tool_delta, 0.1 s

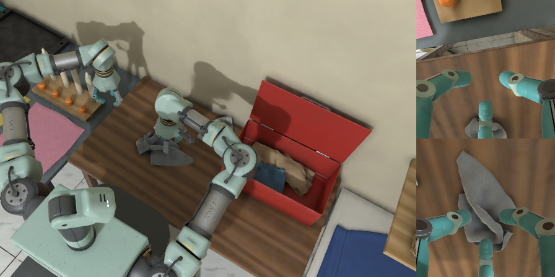R -25 1117 654, 0 100 2, -93 1 -38, 40, tips 0 -28 146, 24 14 147, -24 14 146. L -255 1126 836, 0 100 -1, 18 0 98, 40, tips 0 28 147, 24 -14 146, -24 -14 147. Base. Camera 1232, 9 85 52, 99 -10 0

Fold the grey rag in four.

R523476496499501494499t500500500i500500500m500500500 L500500500500500500501t500500500i501500500m500500500 B500500500
